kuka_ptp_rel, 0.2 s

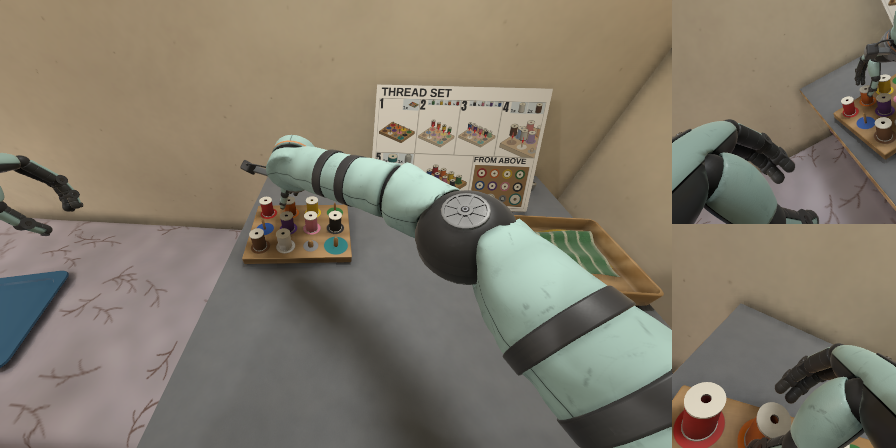R joints 113 8 -94 36 92 -60 103, 720 117 72, 11 34 -93, 96 -28 1, 44, tips 13 11 104, 18 68 105, 4 68 105. L joints 67 122 -43 116 135 -57 43, 477 367 231, 0 -33 -94, -100 -3 1, 36, tips 13 -15 104, 18 -64 105, 3 -64 105. Torso joints 142. Base. Head 0 28. Camera 225 2 454, 73 0 -69, 0 -100 0

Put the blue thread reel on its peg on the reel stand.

R: PTP_REL {A1 1.09, A2 1.47, A3 0.82, A4 1.84, A5 0.68, A6 -1.23, A7 -0.19}
R: GRIP(45.3)
L: GRIP(36.8)
